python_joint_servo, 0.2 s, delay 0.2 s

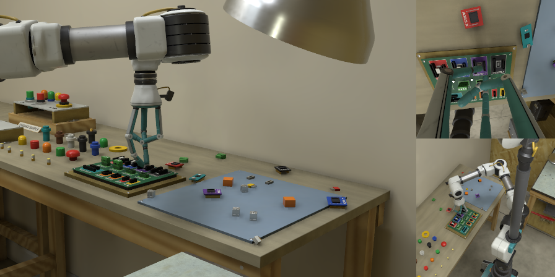R joints 104 48 -104 105 -86 87 -1, 484 -184 39, -5 -8 -100, -55 -83 9, 38, tips 0 -15 199, -38 -22 123, -15 9 200. Torso joints 281. Base. Camera -448 -1244 418, 72 66 -22, 67 -74 2
arm.servo_j([1.822, 0.840, -1.810, 1.831, -1.510, 1.522, -0.017])
arm.gripper.move(0.038)
arm.move_thumb(0.000, -0.015, 0.199)
arm.move_index(-0.038, -0.022, 0.123)
arm.move_middle(-0.015, 0.009, 0.200)
torso.move(0.281)
base.move(0.000, 0.000, 0.000)

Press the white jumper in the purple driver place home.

arm.servo_j([1.810, 0.833, -1.819, 1.821, -1.516, 1.519, -0.020])
arm.gripper.move(0.053)
arm.move_thumb(0.000, -0.037, 0.204)
arm.move_middle(-0.016, 0.008, 0.200)
torso.move(0.280)
